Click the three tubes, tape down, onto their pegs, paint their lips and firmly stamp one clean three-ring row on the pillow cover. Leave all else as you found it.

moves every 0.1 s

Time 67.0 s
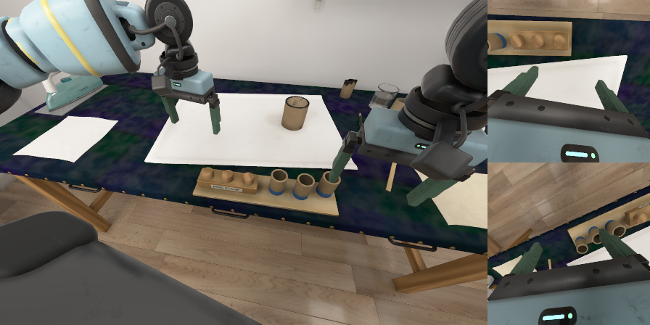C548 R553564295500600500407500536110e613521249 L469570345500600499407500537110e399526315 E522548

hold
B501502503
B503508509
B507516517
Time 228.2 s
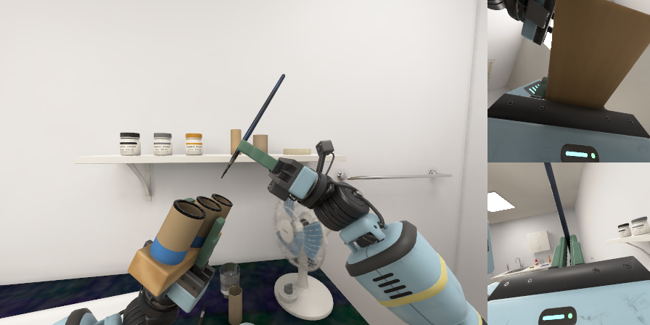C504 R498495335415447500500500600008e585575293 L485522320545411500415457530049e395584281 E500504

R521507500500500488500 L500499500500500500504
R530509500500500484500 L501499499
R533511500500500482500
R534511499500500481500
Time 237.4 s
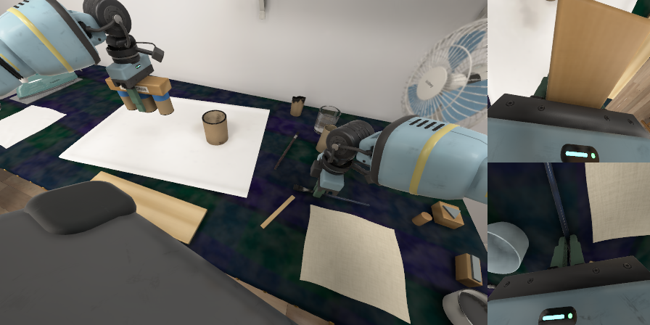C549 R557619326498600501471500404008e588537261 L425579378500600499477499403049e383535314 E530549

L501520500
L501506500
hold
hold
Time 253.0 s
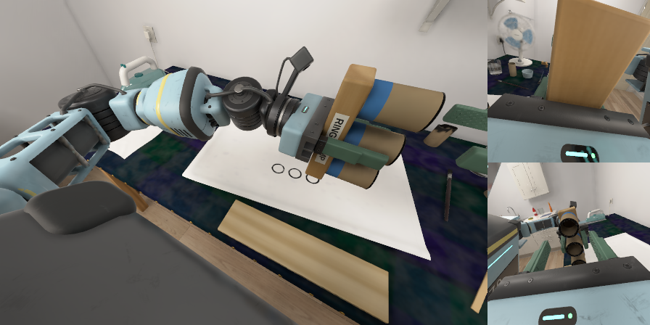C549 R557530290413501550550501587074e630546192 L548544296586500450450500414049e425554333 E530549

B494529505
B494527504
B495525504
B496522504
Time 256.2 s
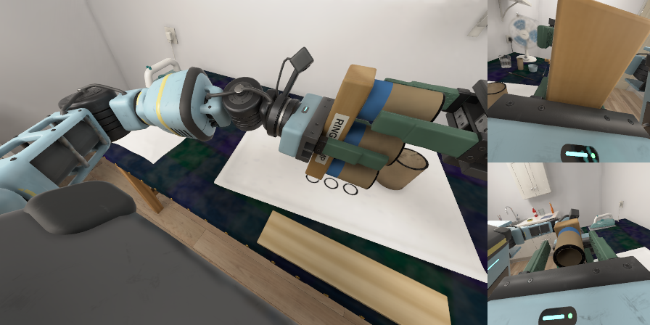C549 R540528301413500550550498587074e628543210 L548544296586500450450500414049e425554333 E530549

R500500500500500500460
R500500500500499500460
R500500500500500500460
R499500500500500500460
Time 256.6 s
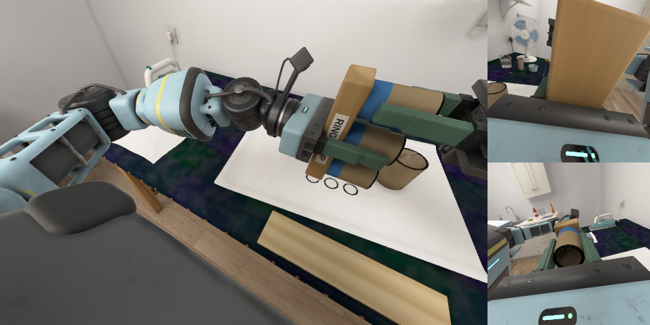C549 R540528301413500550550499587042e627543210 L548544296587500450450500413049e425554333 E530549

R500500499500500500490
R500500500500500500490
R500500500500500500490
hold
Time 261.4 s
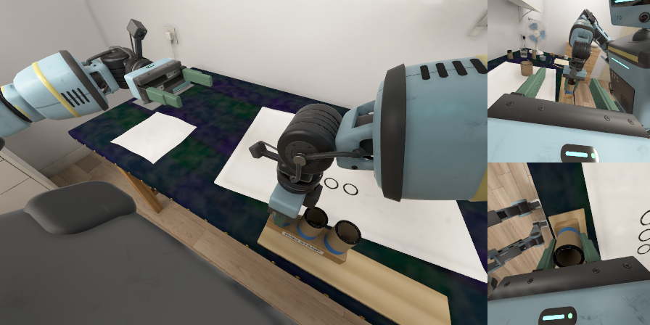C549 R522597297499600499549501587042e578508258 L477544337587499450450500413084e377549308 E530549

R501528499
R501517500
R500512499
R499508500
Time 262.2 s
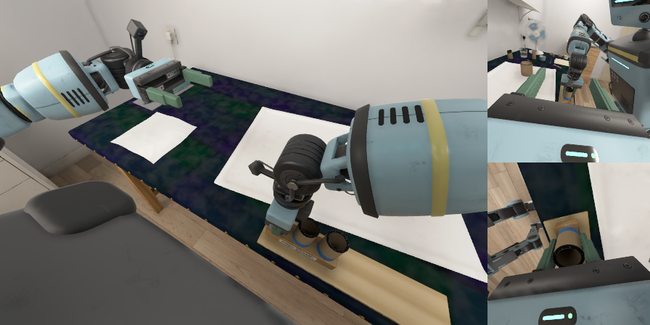C549 R522606297500600500549500587042e577513261 L477544337587500450450500413084e377549308 E530549

hold
hold
L500501501
hold
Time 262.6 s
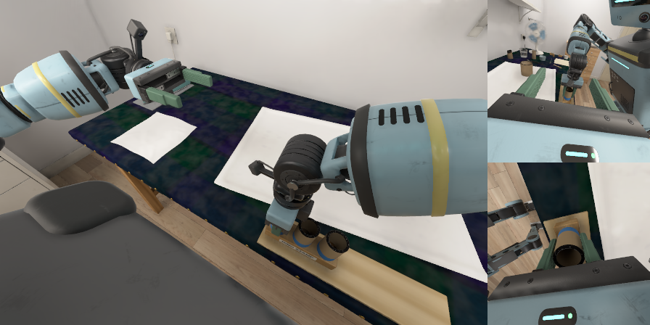C549 R522606297500600500549500587042e577513261 L477544337587500450450500413084e377549308 E530549

hold
hold
R500503499500500500533
hold
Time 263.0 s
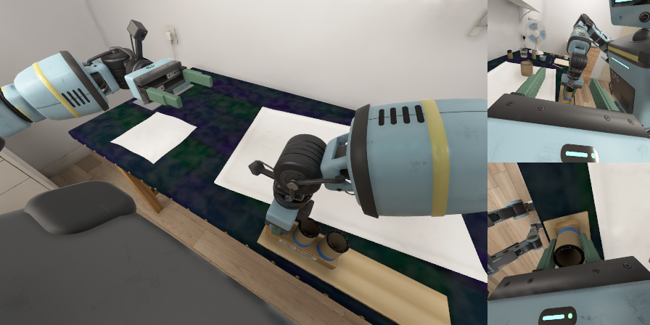C549 R522606297500600500549500587047e577513261 L477544337587500450450500413084e377549308 E530549

hold
R500500500
hold
hold
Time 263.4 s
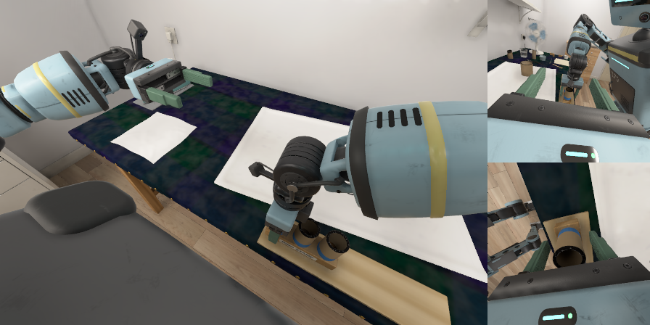C549 R522607297500600500549500587075e577513261 L477544337587499450450500413084e377549308 E530549

R500492500
R500478500
R501464500e503480490
R501455500e503476487
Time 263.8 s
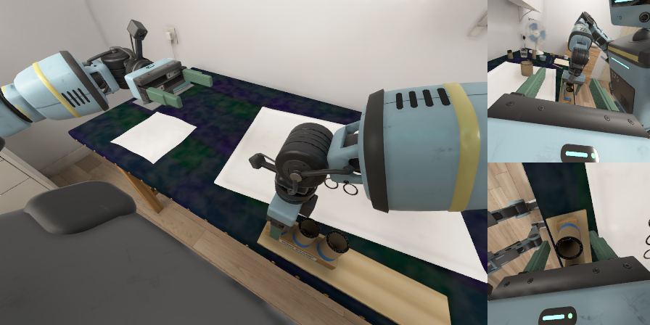C549 R522599297500600500549500587075e578509258 L477544337587499450450500413084e377549308 E530549

R507454498e509477483
R519458494e519480478
R531465490e528485474
R538473486e537497473
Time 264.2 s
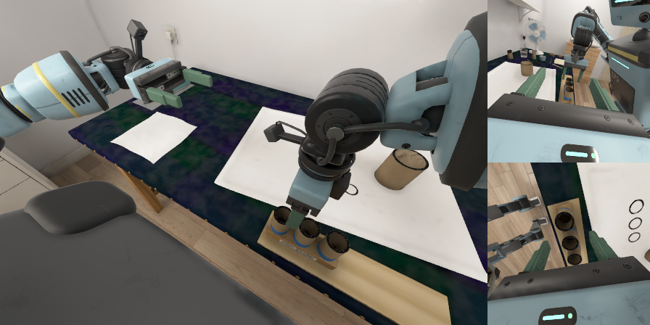C549 R530580294500600500549500587075e586500249 L477544337587499450450500413084e377549308 E530549

R542479484e539503472
R543480485e539506470
R543479485e536508469
R543479485e532508468
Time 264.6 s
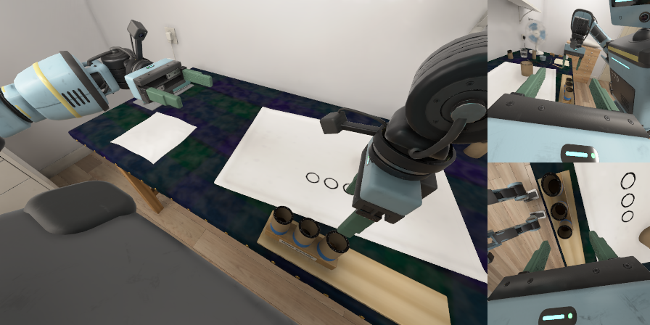C549 R548571287499600500549500587075e603502236 L477544337587499450450500413084e377549308 E530549

R540481486e528511471
R533484488e522511476
R523489492499501499500
R510495496
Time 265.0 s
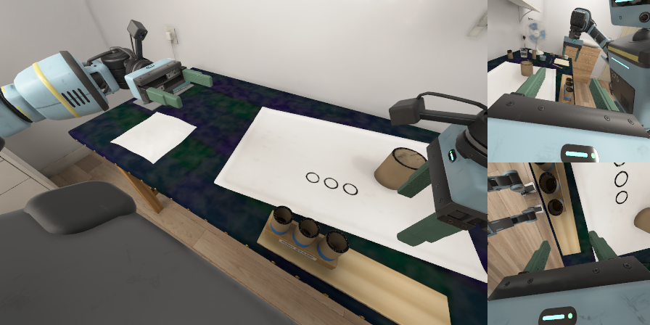C549 R562564282499600500549500587075e613506225 L477544337587500450450500413084e377549308 E530549

hold
hold
hold
hold
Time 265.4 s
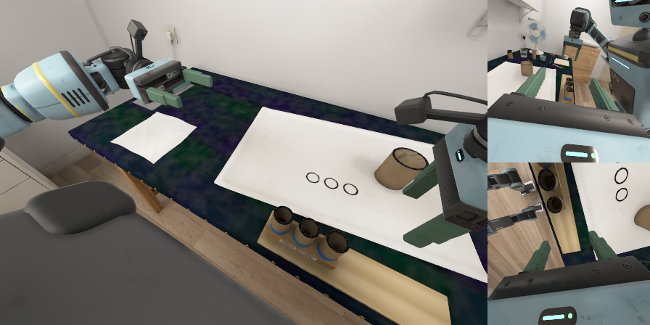C549 R563564282500600499550500587075e613505225 L477544337587500450450500413084e377549308 E530549

hold
hold
hold
hold
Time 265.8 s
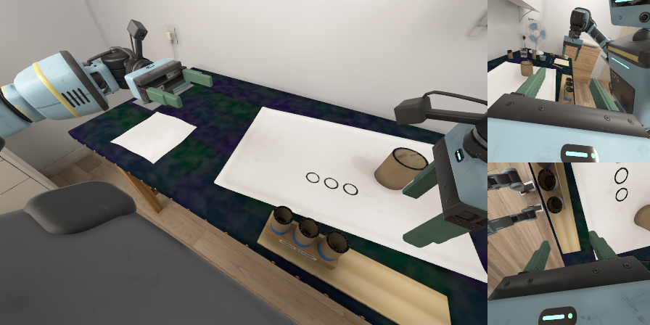C549 R563564282500600499550500587075e613505225 L477544337587499450450500413084e377549308 E530549

hold
hold
hold
hold
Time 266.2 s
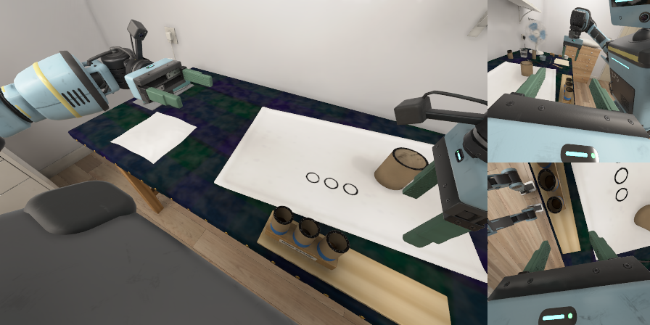C549 R563564282500600499550500587075e613505225 L477544337587499450450500413084e377549308 E530549

hold
hold
hold
hold
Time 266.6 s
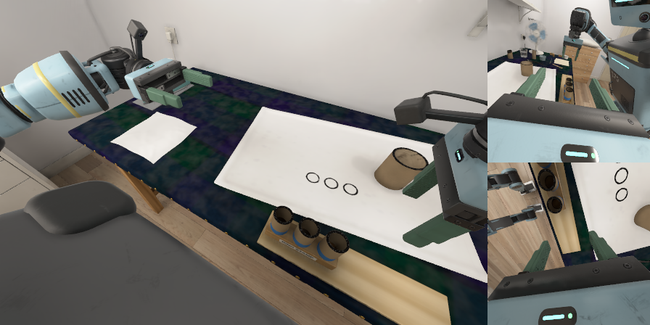C549 R563564282500600499550500587075e613505225 L477544337587499450450500413084e377549308 E530549

done
